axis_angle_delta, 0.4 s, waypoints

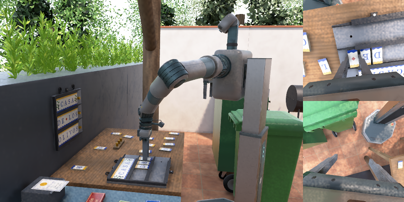R 345 -414 1036, 0 0 -100, 0 100 0, 128. L 317 533 825, 0 0 -100, -43 90 0, 37. Base. Camera -401 1556 1367, 55 -82 -18, -83 -56 1

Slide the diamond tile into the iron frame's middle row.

right position: 0.0 -0.1 0.0; rotation: -0.66 0.75 0.00 0.4
left position: -0.6 1.3 0.0; rotation: 0.99 0.06 0.09 0.1; gripper: 5.2
base: -0.1 0.0 0.0
